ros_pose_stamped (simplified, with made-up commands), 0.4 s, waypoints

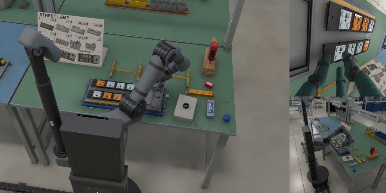R 468 -110 95, 0 74 -67, -78 42 46, 30. Base. Camera -784 -263 1453, 65 6 -76, 14 -99 3
pose: {position: {x: 0.4680, y: -0.1095, z: 0.0949}, orientation: {x: -0.394, y: 0.826, z: 0.364, w: 0.174}}
gripper: {position: 0.0300}
base: {forward: 0.0000, left: 0.0000, turn_left: 0.000}

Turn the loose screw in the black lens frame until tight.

pose: {position: {x: 0.4670, y: -0.1058, z: 0.0966}, orientation: {x: -0.633, y: 0.728, z: 0.199, w: 0.169}}
